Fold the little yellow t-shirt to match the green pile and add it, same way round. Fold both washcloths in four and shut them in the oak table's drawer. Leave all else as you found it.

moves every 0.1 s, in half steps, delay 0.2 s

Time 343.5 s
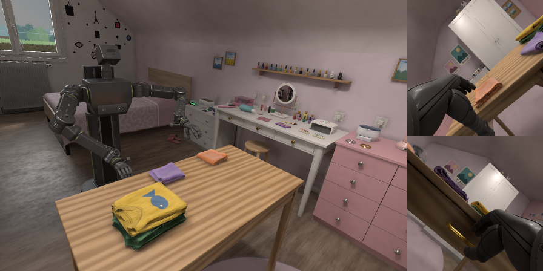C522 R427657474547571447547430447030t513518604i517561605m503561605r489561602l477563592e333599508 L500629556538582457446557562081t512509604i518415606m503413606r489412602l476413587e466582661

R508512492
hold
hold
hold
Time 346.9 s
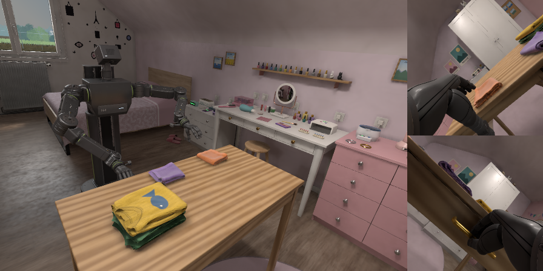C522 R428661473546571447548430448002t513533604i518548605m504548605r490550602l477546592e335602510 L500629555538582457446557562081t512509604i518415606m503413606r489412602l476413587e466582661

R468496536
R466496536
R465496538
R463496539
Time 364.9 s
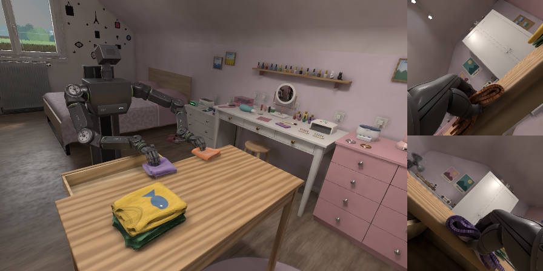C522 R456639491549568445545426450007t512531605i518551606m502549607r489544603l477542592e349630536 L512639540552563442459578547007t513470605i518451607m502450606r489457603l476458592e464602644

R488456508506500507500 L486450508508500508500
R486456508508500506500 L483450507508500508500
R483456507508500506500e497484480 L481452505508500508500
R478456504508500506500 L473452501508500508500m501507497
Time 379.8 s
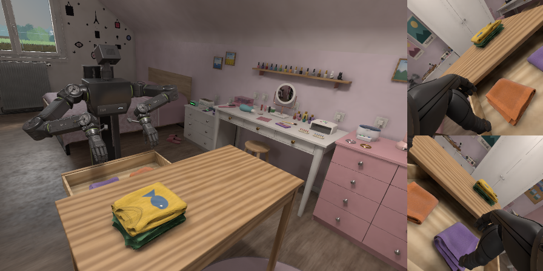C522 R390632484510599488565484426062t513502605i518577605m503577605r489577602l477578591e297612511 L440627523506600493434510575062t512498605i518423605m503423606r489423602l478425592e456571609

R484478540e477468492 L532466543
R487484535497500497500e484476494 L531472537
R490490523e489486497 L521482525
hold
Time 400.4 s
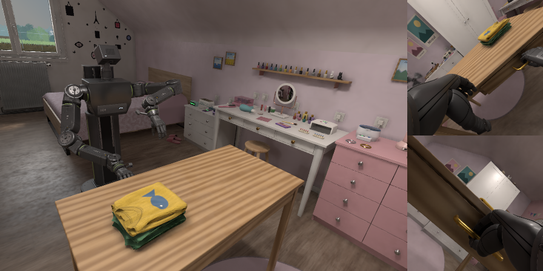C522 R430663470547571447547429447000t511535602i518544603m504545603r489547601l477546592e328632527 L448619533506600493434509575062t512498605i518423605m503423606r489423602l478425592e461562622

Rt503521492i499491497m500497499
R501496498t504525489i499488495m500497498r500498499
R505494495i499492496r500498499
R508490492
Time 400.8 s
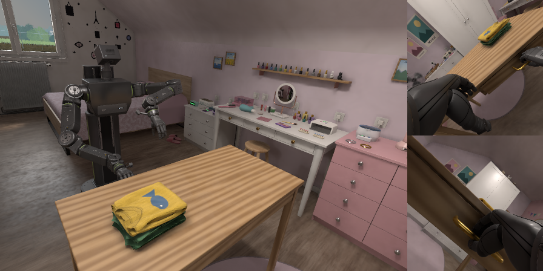C522 R430663470547571447547429447000t512533602i518545604m504546604r489547602l477546592e328632527 L448619533506600493434509575062t512498605i518423605m503423606r489423602l478425592e461562622

R510488489
R509488487t504520491i499494498
R511488487
hold
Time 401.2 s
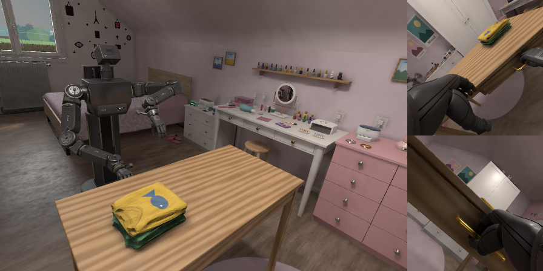C522 R431664470547571447547429447000t512536602i518542602m503544602r489546601l477545592e329632527 L448619533506600493434509575062t512498605i518423605m503423606r489423602l478425592e461562622

hold
hold
hold
R505488495
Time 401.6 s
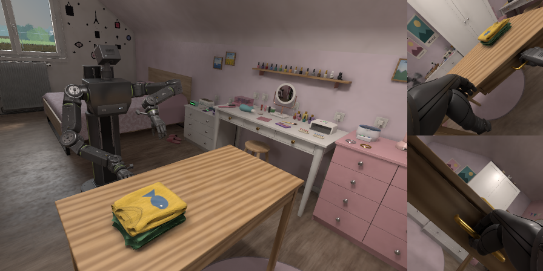C522 R432664469547571447547429447000t512536602i517542603m503544602r489546601l477545592e330632527 L448619533506600493434509575062t512498605i518423605m503423606r489423602l478425592e461562622

R506490492
R508490490
R508490490
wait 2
R505490495
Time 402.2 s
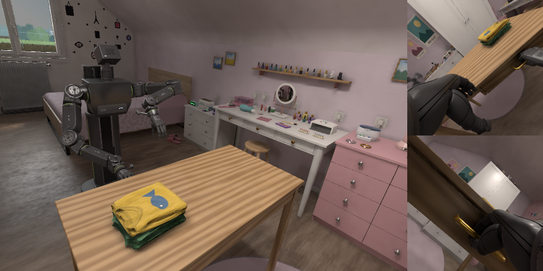C522 R432664468547571447547429447000t512536602i517542603m503543602r489546601l477545592e331632527 L448619533506600493434509575062t512498605i518423605m503423606r489423602l478425592e461562622

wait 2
R500494500m500501501
R495496505t502509497i500503500m500509503r500507502l498507502
R492498508t501485503i500521503m499521505r500517503l498518502
R490496511t501467503i501532502m499531503r500526502l499528500
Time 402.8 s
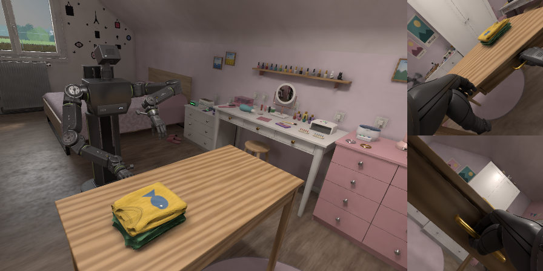C522 R432664468547570447547429447000t512536602i517542603m503543602r489546601l477545592e331632527 L448619533506600493434509575062t512498605i518423605m503423606r489423602l478425592e461562622

R489494511t501463502m500530503l501525497
R490492509t500475500i500521500m501529501r500517499l502514497
R492488508t500490499i500519499m501524500r500512499l501507498e487494491
R492484508i500517498m501522498r500513498
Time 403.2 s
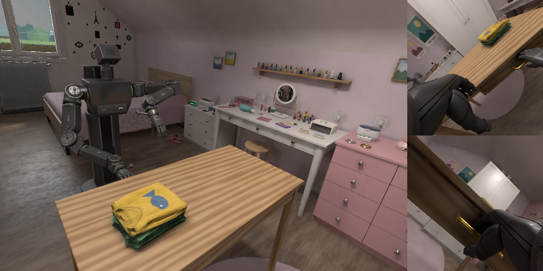C522 R431664470547571447547429447037t513512606i518563606m503560605r490565603l475571593e329633528 L448619533506600493434509575062t512498605i518423605m503423606r489423602l478425592e461562622

R489476511i500516498m501520498r500512498
R487472512i500514498m500517498r500503499
R484464517i500510498r500498500
R479458522r500495501
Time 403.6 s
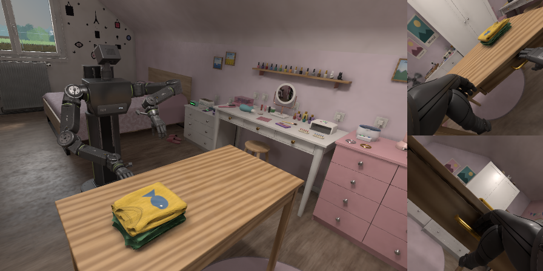C522 R429663472547571447547429447062t513502605i518577605m504577605r489581601l477577591e326633527 L448619533506600493434509575062t512498605i518423605m503423606r489423602l478425592e461562622

R472450528500500500500i500497501m500512498r500496501
R463444533502500501500i500492502m500511498
R454438535506500507500i500491502m499502500
R441430536511500510500m499491502e436468463
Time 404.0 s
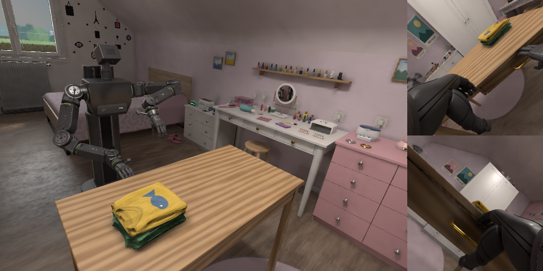C522 R426657475547571447547429447071t513502605i518585604m504585604r490578602l477577591e321632525 L448619533506600493434509575062t512498605i518423605m503423606r489423602l478425592e461562622

R431422535514500513500m500488502e432454456
R422418533517498516500m500490501
R420416532519498518500
R419414530519498518500
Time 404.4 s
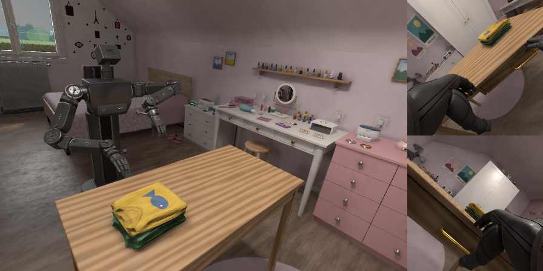C522 R418647480544575450549434444065t513502605i517577606m503582605r490577602l477577591e311628520 L448619533506600493434509575062t512498605i518423605m503423606r489423602l478425592e461563622

R420418528519500518500
R426424524519500518500
R435434522517500518500
R445444519517500516500
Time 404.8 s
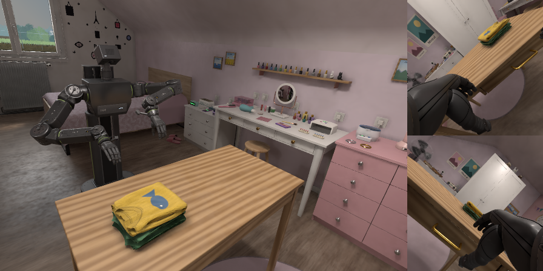C522 R406635485537583458555444438063t513502605i517577606m503577605r490577602l477577591e300619515 L448619533506600493434509575062t512498605i518423605m503423606r489423602l478425592e461563622

R459456515512500513500
R472468510508500508500
R483482507505500505500
hold
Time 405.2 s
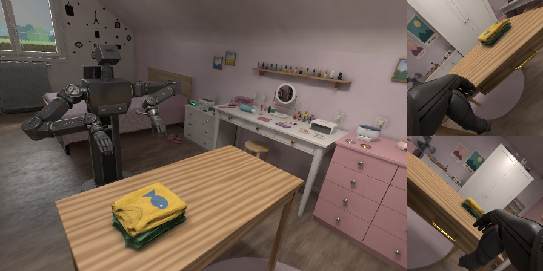C522 R396626488530589466559455433063t513502605i517577606m503577605r490577602l477577591e294612512 L448619533506600493434509575062t512498605i518423605m503423606r489423602l478425592e461563622

hold
hold
hold
hold
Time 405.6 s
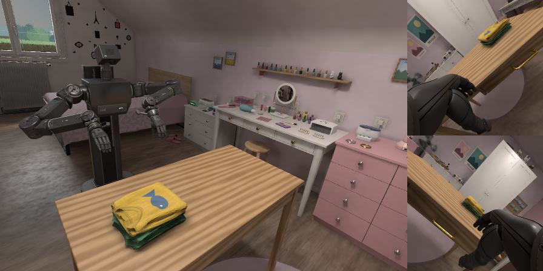C522 R394624489528591468560458432063t513502605i517577606m503577605r490577602l477577591e293610511 L448619533506600493434509575062t512498605i518423605m503423606r489423602l478425592e461563622

hold
hold
hold
hold
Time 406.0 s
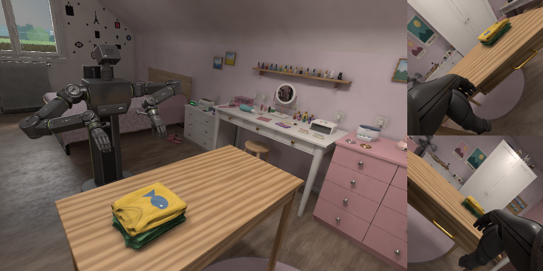C522 R394624489528591468560458432063t513502605i517577606m503577605r490577602l477577591e293610511 L448619533506600493434509575062t512498605i518423605m503423606r489423602l478425592e461563622

hold
hold
hold
hold
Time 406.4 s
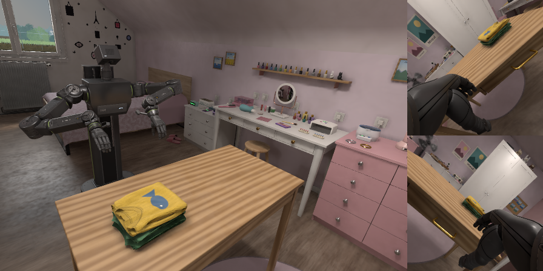C522 R394624489528591468560458432063t513502605i517577606m503577605r490577602l477577591e293610511 L448619533506600493434509575062t512498605i518423605m503423606r489423602l478425592e461563622

done
